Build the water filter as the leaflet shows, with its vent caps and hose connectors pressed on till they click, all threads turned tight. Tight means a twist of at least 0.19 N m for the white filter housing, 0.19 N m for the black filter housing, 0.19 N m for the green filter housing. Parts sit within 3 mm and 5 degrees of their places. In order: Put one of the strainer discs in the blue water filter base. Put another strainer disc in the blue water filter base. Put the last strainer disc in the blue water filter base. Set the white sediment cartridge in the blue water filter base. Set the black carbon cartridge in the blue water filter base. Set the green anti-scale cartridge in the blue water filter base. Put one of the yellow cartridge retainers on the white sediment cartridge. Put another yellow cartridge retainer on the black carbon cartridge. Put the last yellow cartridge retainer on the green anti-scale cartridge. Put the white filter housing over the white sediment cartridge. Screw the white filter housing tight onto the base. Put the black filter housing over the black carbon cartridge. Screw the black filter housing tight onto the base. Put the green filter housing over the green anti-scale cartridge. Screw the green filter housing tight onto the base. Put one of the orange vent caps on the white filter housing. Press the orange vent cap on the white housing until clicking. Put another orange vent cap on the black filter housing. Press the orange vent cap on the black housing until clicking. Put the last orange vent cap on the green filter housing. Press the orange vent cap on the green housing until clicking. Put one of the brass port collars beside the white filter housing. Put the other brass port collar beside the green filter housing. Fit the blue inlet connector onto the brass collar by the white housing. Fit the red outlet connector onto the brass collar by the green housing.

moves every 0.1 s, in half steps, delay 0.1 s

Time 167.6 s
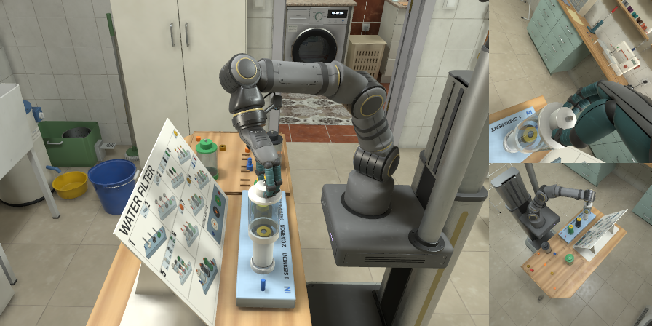C533 R511608394500600500537500407031t513518604i520561605m504561605e567583447

R499540502498468499500
R499540502500468500500
R499540502500468500500
R498540504500468500500t500516496m501492498
R498540504500468500500
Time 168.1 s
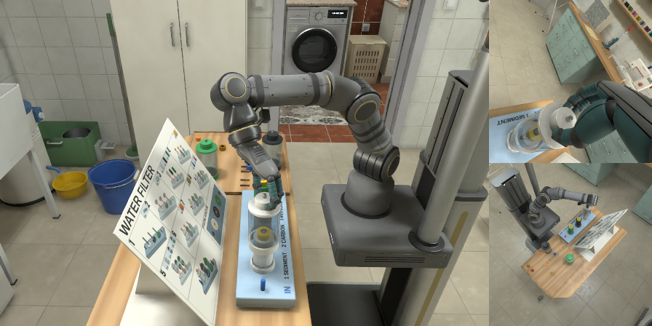C533 R510616394500600500555500416031t513518604i520561605m504561605e563586445

R500540504500468500500
R499540502500470500500
R501536503500472500500
R499532502500476500500
R499524502500480500500
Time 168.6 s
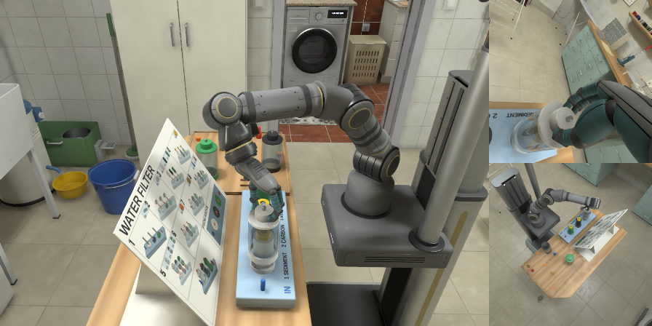C533 R510624394500600500571500429031t513518604i520561605m505562605e560589442

R499518502500484500500
hold
hold
hold
hold
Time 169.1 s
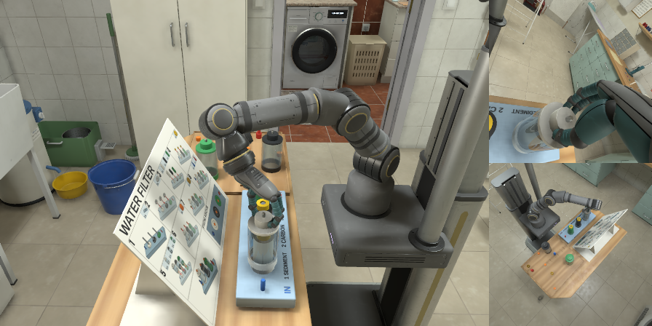C533 R510627394500600500577500437031t513518604i520561605m505562605e558591441

R501500503
R501502503497500501500
R501506503
R501506503
R501508503
R501506503500502500500
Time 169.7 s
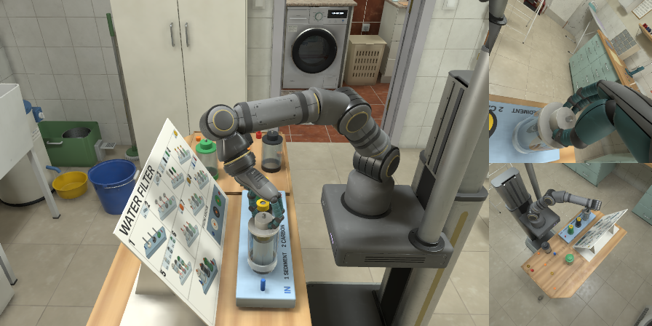C533 R510628394499600499578500437031t513518604i520561605m505562605e558590441

R501504503500516500500
R501502503500536500500
R501498503500574500500e558454527
R501498503500608500500
R501498503500634500500
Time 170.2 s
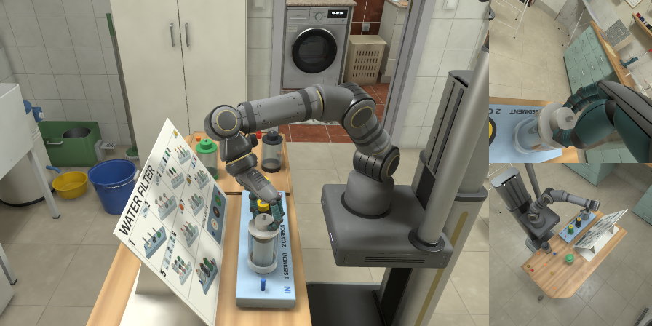C533 R511629394499600499568500426031t512518604i520561605m506562605e562587443

R501500503500646500500
R501500503500650500500t503516496i499493499
R501500503500650500500
R501500503499646502500
R501500503499638502500
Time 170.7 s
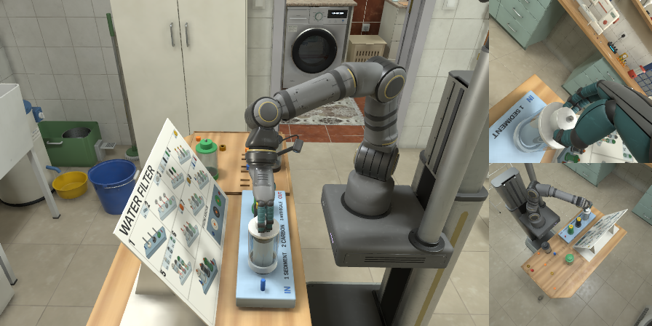C533 R511629394500600502483501402031t511518604i520561605m506562605e581576457

R500500500498632504500t504514497i499491498m499490497
R500500500498630504500
R499500497500632504500
R498498499500640504500
R498498499501646503500
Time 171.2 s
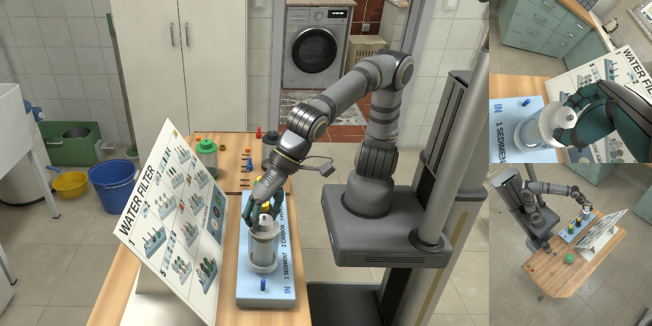C533 R511630394501600501413501451031t513519604i521562605m505563605e588574464

R497498501501652503500
R496498500503654503500e471534377
R497498501503656503500
R498500499503646503500
R500500500503626503500
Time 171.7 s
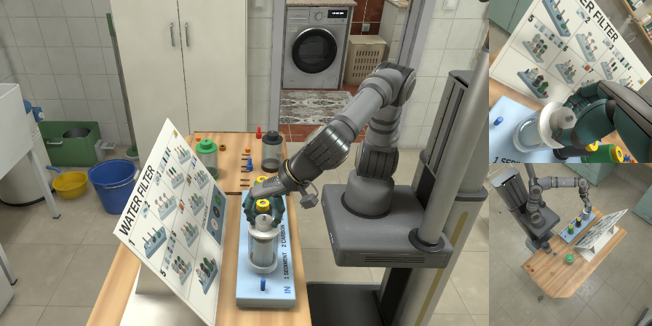C533 R511630393501600500410501544031t513518604i520561605m505561605e583578446

R500500500502594501500
R500500500503558499500
R500500500501530498500
hold
hold
